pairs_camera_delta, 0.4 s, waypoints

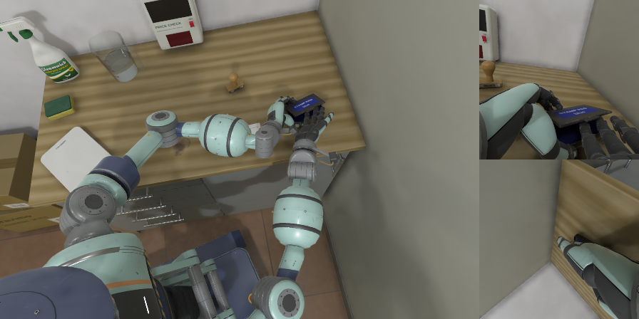R 211 -172 847, -7 -99 -9, 43 -11 90, 30, tips 56 104 74, 26 144 97, 5 153 102, -23 145 96. L 186 -150 975, 71 -2 70, 30 91 -27, 66, tips 19 -9 125, 26 -90 125, 5 -91 126, -10 -43 56. Camera 871, -9 -39 -92

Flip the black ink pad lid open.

R: position x=+2 y=+1 z=+0 rotation rx=+0.2 ry=-0.3 rz=+0.6 grip=-1 thumb thumb_x=+0 thumb_y=+0 thumb_z=+0 index index_x=+0 index_y=+0 index_z=+0 middle middle_x=+0 middle_y=-1 middle_z=+1 ring ring_x=+5 ring_y=+1 ring_z=+1 | L: position x=+2 y=+3 z=+2 rotation rx=-0.8 ry=-0.2 rz=+0.8 grip=-16 thumb thumb_x=-2 thumb_y=-16 thumb_z=-1 index index_x=-1 index_y=+9 index_z=+0 middle middle_x=+1 middle_y=+10 middle_z=-1 ring ring_x=+0 ring_y=+1 ring_z=+0
